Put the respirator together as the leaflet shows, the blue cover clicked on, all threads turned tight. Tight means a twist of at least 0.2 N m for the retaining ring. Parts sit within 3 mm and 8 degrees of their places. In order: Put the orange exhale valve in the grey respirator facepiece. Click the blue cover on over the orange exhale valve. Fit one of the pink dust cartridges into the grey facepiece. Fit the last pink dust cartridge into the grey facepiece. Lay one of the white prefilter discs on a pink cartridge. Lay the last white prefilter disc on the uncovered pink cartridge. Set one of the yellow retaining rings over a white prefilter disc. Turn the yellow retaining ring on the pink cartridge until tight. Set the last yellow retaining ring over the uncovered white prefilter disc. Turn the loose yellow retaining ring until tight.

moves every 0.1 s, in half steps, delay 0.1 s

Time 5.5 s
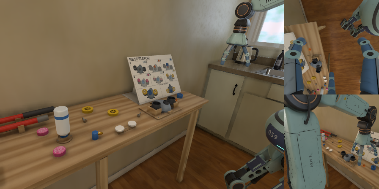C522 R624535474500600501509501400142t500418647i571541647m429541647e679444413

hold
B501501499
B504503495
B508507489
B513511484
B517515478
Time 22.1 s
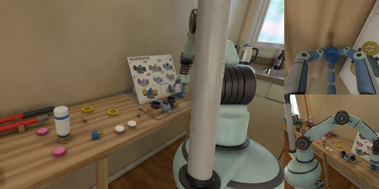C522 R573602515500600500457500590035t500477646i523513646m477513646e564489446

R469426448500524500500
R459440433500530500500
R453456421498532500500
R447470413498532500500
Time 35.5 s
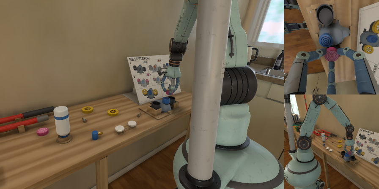C522 R546581467499600504498496600033t500476646i521512646m478512645e551454407

R512500516
hold
hold
hold
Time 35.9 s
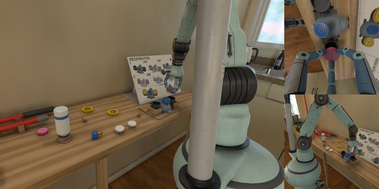C522 R550581472500600504498496600033t500476646i521512646m478512645e552456410

hold
hold
hold
R500520500
R498538498
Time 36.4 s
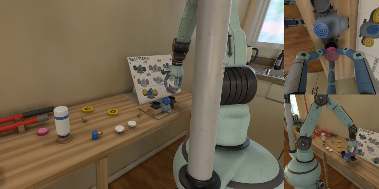C522 R549582472500600505498495600033t500476646i521512646m478512645e552456410

R498538498
R500528500i485491493
R500520500
R500514500m514491493
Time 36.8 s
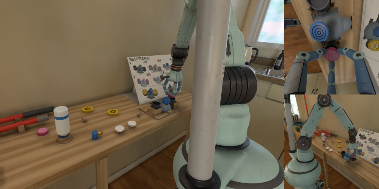C522 R549589472500600505498495600033t500476646i521512646m478512645e551459415

R500508500
hold
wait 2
Rt500506498i492496497m507495497
R500498500t500501500i499500500m501500500
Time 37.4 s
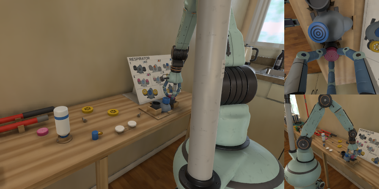C522 R549591472500600505498495600033t500476646i521512646m478512645e551460416

R500496500t500498500i502501500m498501500
R500496500t500496500i504502500m497502500
R500496500t500489500i510505500m491505500
Rt500485500i513507500m487508500
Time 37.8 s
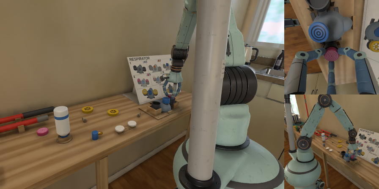C522 R549590472500600505498495600039t500473646i524514646m475514646e551459416

Ri510506501m490506501
Rt500494500
hold
hold
R488472494500508500500t500494501i506503500m495503500
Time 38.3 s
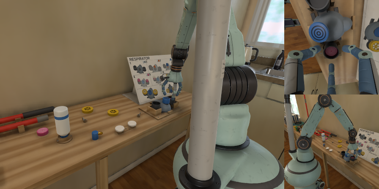C522 R549590472500600505498495600065t500459646i535520647m464520647e551459416

R472446486500516500500
R444446473500520502500t500495500
R415460463498522502500
R399478459498524502500
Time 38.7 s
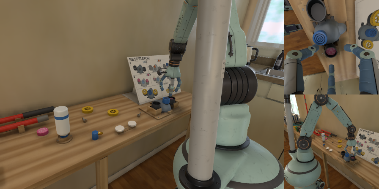C522 R543581469500600505508495600076t500454647i540523647m460523647e549455408

R395492456498524500500
R397502456498524502500
R397506456498524502500
R397510456498524502500
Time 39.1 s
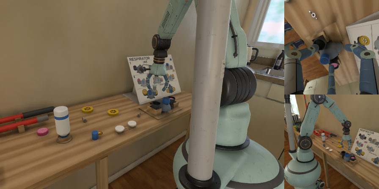C522 R521578459500600504526496597077t500454646i541523647m460523647e543453402

R395510456500524504500
R397510454500526504500
R395510454498526502500
R393510456498524502500
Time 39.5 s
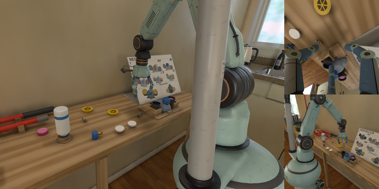C522 R498580450500600504543496590077t500454646i541523647m460523647e535455400

R395512454498524504500
R395510454500526504500
R397508456500526504500
R395510454500524502500
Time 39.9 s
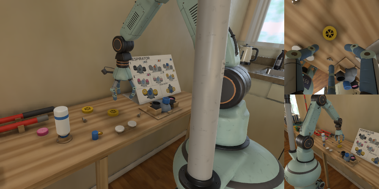C522 R476582440499600504559497581077t500454646i541523647m460523647e525459400

R395510454500524502500
R395510456500524504500
R397510456498524504500
R397510454498526502500
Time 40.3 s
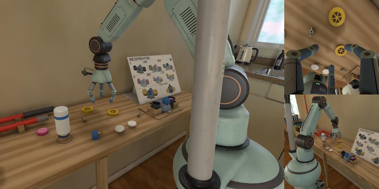C522 R453584430499600504573498569077t500454646i541523647m460523647e513466398

R397510454500526502500
R399510453500524504500
R397510450500524504500
R401510443502524502500
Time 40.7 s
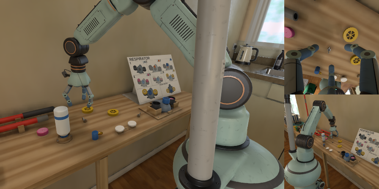C522 R431586420498600504584499554077t500453646i541523647m460523647e500476395

R407508437502524502500
R417506425500524502500
R433508417500524502500
R453522417500522502500
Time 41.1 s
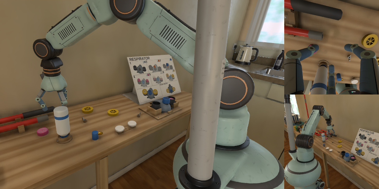C522 R410588406499600505593499537077t500453646i541523647m460523647e488488388

R469538422500518500500
R485542452500510500500
R496536482
R500518498
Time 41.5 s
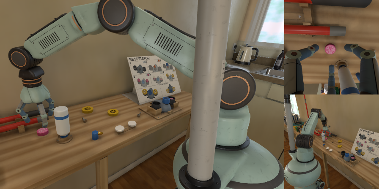C522 R403594391499600506597499525077t500453646i541523647m460523647e481496381

R500506500
hold
R500500500
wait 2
R502518498t500512500i490494500m510494500
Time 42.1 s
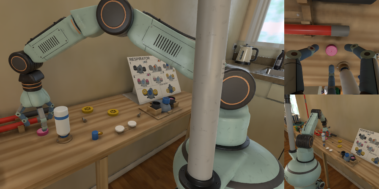C522 R403597390499600505597500525077t500453646i541523647m460523647e481497381

R504536496
R504540496t500512500i489494500m511494500
R502530498t500512500i489494500m511494500
R500518500t500502499i497499499m503499499
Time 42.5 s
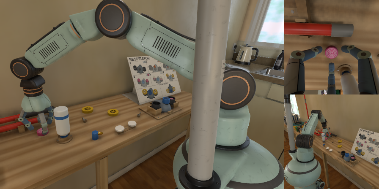C522 R403603390499600505597500525056t500465647i532518647m468518647e480499381

R500508500t500507498i490495497m509495497
R500504500t500501500i498499500m502499500
Rt500508499i491495498m509495498
R500500500t500501501i499499501m501500501
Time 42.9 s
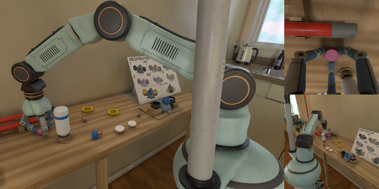C522 R403605390499600505597500525039t500472645i523514645m476514645e479501381

Rt500503500i495497499m504498499
Rt500508497i489493495m511494495
Rt500514494i481489491m519489491
R500496500t500510496i486492494m514492494
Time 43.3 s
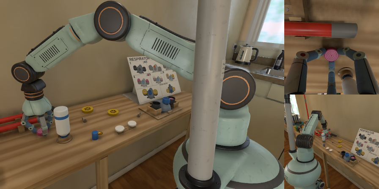C522 R403605390499600505597500525035t500474646i522512646m478513645e479501381

R502470502t500508497i489494495m511494495
R504440508
R514422526i488494495m511493495
R525420546t500509497m512493495
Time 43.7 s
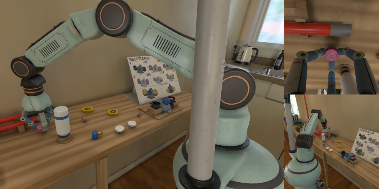C522 R404599390499600505597500525033t500475646i521512645m479512645e481497381

R541444567t500509496i487494494
R555472583m513493494
R571490581t500510496i487493494
R581494569500500500500i486493494m514492494
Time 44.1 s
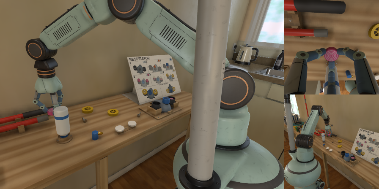C522 R412587404498600505597500525033t500475645i521512645m479512645e489485387

R591494559t500511496i485492493m515491493
R597494551t500512495i484491492m516491492
R601494545t500513495i483491492m517490492
R601494541
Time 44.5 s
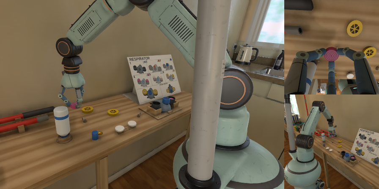C522 R431586417498600505597501525033t500475645i521512645m479512645e501474394

R601494539
R603494536
R605494536
R603494534
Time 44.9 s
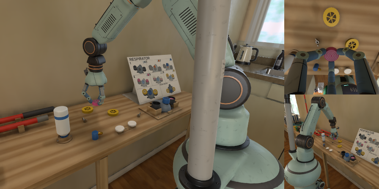C522 R453585426498600505597501525033t500475645i521512645m479512645e514465396

R603494534
R605494536
R603494536
R601494535
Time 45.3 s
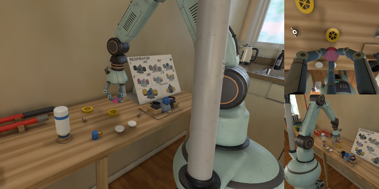C522 R476584433498600505597501525033t500475645i521512645m479512645e526458397

R605494534
R603494534
R601494537
R601494537
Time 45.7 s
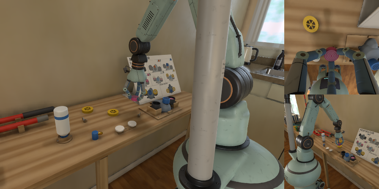C522 R499582441498600505597501525033t500475645i521512645m479512645e537453397

R597496535
R588496531
R564496521
R540496515
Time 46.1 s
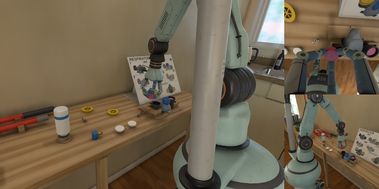C522 R519582448498600505597501525033t500475645i521512645m479512645e544451397

R518498508
hold
hold
hold
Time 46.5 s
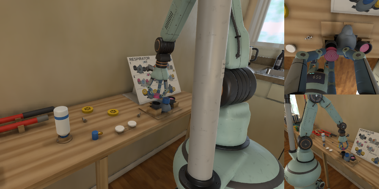C522 R525581450499600505597500525033t500475645i521512645m479512645e546451397

hold
hold
hold
R500522500
R500540500
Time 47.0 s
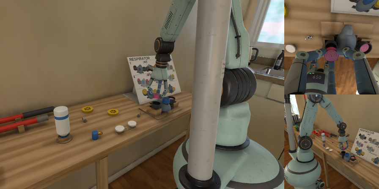C522 R525581450499600505597500525033t500475645i521512645m479512645e546451397

R500538500
R500526500
R500520498
R500516500
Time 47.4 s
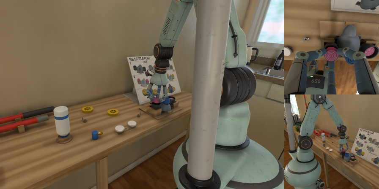C522 R525588450499600505597500525033t500475645i521512645m479512645e543454403

R500510500
hold
hold
R500498500t500510496i488493494m513493494
Rt500503499i496498499m505498499
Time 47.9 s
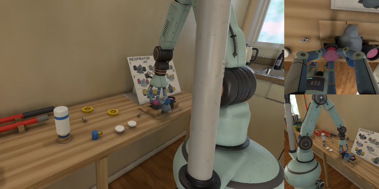C522 R525591450499600505597500525033t500475645i521512645m479512645e542455404

R500496500t500499500i501501500m499500500
R500496500t500497500i503502500m497501500
R500496500t500495500i504502500m496502500
Rt500485500i514508500m487508500
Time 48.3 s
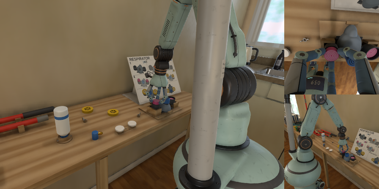C522 R525590450499600505597500525038t500473646i523513646m476513646e542454404

R500498500t500487501i512507501
Rm491506501
hold
hold
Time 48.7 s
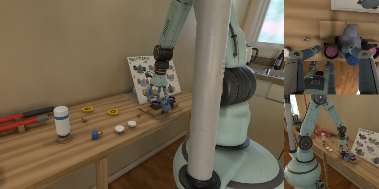C522 R525590450499600505597500525065t500459646i535520646m465520646e543454403

R494496474
R487494450498500500500
R487494450
R489500462498500500500
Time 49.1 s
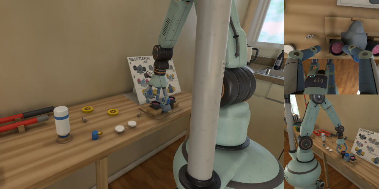C522 R523589443499600505597500525066t500459646i535520646m464521647e543453400

R494516478496502500500
R498528494
R500524500498500500500
R500514500498500500500
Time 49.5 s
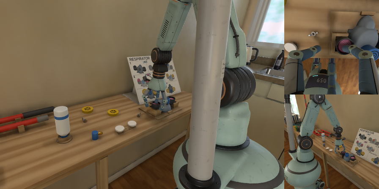C522 R522593440499600503597500524066t500459646i535520646m464521647e541453401

R500506500498500500500
R500504500496500498500
R500496500i502501501
R500488500496498500500
